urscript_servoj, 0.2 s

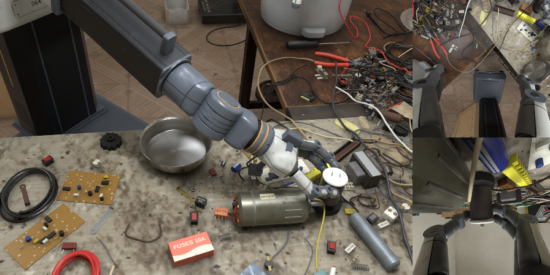R joints 3 73 243 61 -32 -163, 870 -96 69, 76 43 -49, -49 87 1, 36, tips 0 -27 145, 12 26 146, -12 27 147. L joints -2 104 211 0 -104 92, 664 152 285, 0 0 -100, 0 -100 0, 126, tips 0 75 145, 12 -74 147, -12 -74 147. Torso joints 557. Camera 970 -624 617, -43 59 -69, 79 61 4
servoj([0.0483, 1.2796, 0.243, 1.0610, -0.5642, -2.8497]) # right
rq_move(182) # right
set_thumb([0.000, -0.027, 0.145]) # right
set_index([0.012, 0.026, 0.146]) # right
set_middle([-0.012, 0.027, 0.147]) # right
servoj([-0.0295, 1.8095, 0.211, -0.0004, -1.8101, 1.6002]) # left
rq_move(0) # left
set_thumb([0.000, 0.075, 0.145]) # left
set_index([0.012, -0.074, 0.147]) # left
set_middle([-0.012, -0.074, 0.147]) # left
set_torso([0.557])

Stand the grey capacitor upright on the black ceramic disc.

servoj([0.0502, 1.2732, 0.244, 1.0842, -0.5613, -2.8712]) # right
rq_move(203) # right
set_thumb([0.000, -0.024, 0.145]) # right
set_index([0.012, 0.024, 0.146]) # right
set_middle([-0.012, 0.025, 0.146]) # right
